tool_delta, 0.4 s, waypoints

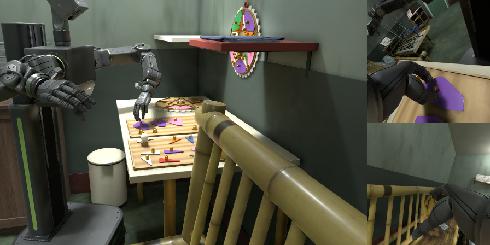R -225 179 691, 72 69 -8, 45 -54 -71, 81, tips 13 -10 103, 18 89 104, 3 90 105, -11 90 102, -24 88 86. L -195 388 1368, 1 100 -1, 37 0 93, 31, tips 13 -18 104, 19 -61 105, 6 -61 105, -8 -34 55, -18 -33 50. Base. Camera 437, 0 29 96, 100 -1 0

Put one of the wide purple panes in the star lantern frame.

R500500500i500500500r500500500 L498498521500500500488t500493500i500505500m500508500l500500499 B500500500
